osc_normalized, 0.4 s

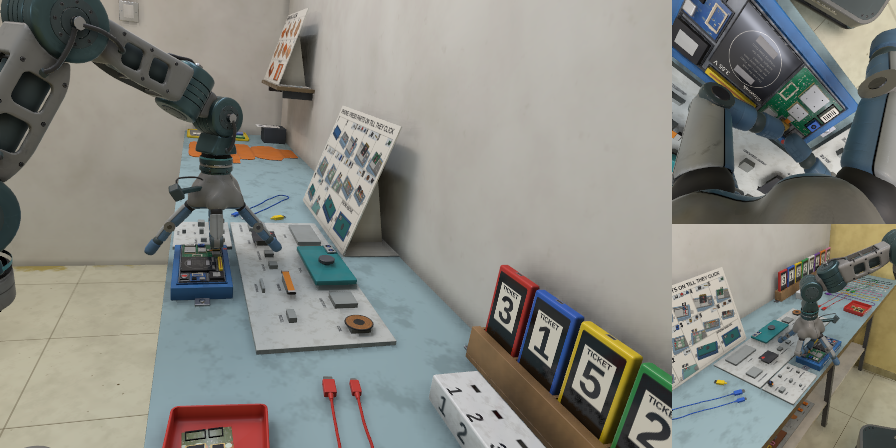R 526 -37 24, -1 -5 -100, 36 93 -5, 8, tips 0 -13 127, 117 0 144, 0 14 128, -120 0 142. Camera 178 -834 389, 60 74 -31, 80 -59 11

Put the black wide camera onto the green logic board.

[0.262, 0.510, 0.073, -0.014, -0.037, 0.000, 0.88, 0.000, -0.006, -0.002, 0.034, 0.000, -0.030, 0.000, 0.000, 0.000, -0.022, 0.000, -0.022]
